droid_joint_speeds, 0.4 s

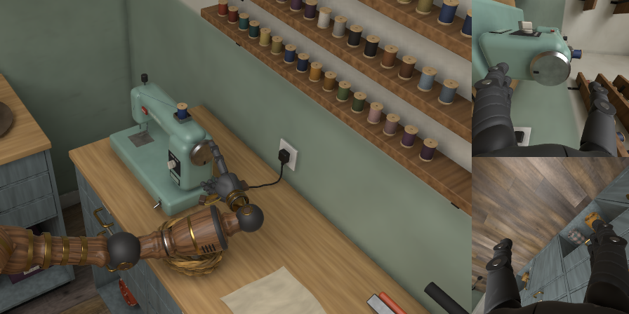R joints 53 0 61 0 -114 -90, 699 -237 843, 0 0 -100, 0 100 0, 126, tips 0 -75 145, 23 74 147, 0 74 147, -23 74 147. L joints 61 28 43 -82 -106 -107, 535 713 1100, -60 80 0, 0 0 100, 126, tips 0 75 145, 23 -74 147, 0 -73 147, -23 -74 147. Torso joints 645. Camera 766 -541 2202, -10 76 -64, 98 17 5

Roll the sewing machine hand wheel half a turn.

[0.00, 0.00, 0.00, 0.00, 0.00, 0.00, 0.00, 0.000, 0.000, 0.000, 0.000, 0.000, 0.000, 0.000, 0.000, 0.000, 0.000, 0.000, 0.000, 0.32, 0.13, -0.62, -0.02, -0.04, 0.32, 0.22, 0.000, -0.031, -0.001, 0.000, 0.038, -0.001, 0.000, 0.037, -0.001, 0.000, 0.036, -0.001, 0.000]
